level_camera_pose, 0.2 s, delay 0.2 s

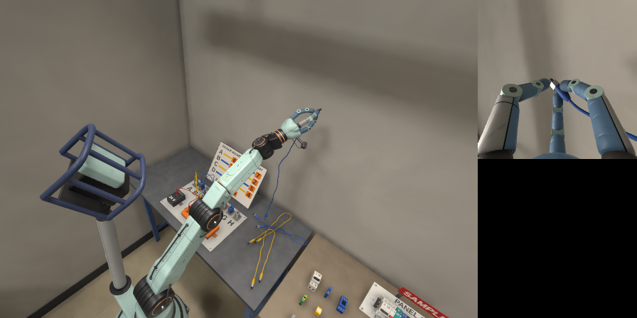R 340 411 813, 80 -49 35, 0 57 82, 18, tips 0 -23 146, 13 6 146, -12 8 147. Base. Camera 1191, 5 64 77, 100 -7 0
R585603453580451535500557582018t500500500i500500500m500500500 B500500500

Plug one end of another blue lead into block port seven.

R585603453580451535500557582003t500501500i491499497m508497497
